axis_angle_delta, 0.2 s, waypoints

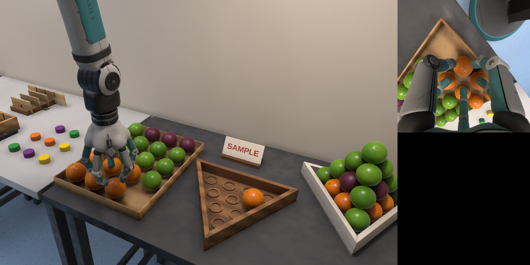R 428 135 934, 0 0 -100, -28 96 0, 57, tips 0 -37 147, 34 -11 147, 21 29 146, -22 30 146, -35 -11 147. Base. Camera 194 -467 1404, 57 66 -49, 77 -64 4

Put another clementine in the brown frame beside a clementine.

position: 0.0 0.0 -0.2; rotation: 0.11 0.23 -0.97 0.6; gripper: 5.7; thumb: 0.0 0.0 0.0; index: 0.0 0.0 0.0; middle: 0.0 0.0 0.0; ring: 0.0 0.0 0.0; little: 0.0 0.0 0.0
base: 0.1 0.0 0.0
